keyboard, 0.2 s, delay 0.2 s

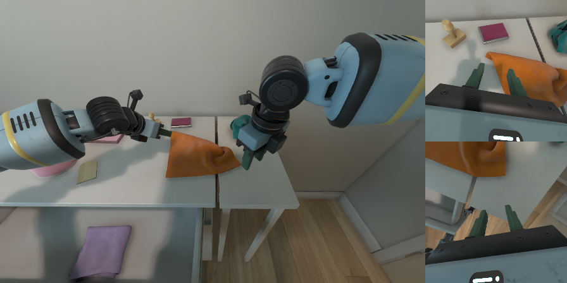R 105 308 270, -5 100 7, 79 0 61, 40. L -184 348 440, 28 71 64, 92 0 -40, 50. Base. Head 0 42. Camera 1244, 0 67 74, 100 0 0

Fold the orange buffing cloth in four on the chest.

R> a3 f1 w5 q5 l1 L> a7 r11 s9 k6 q5 j1
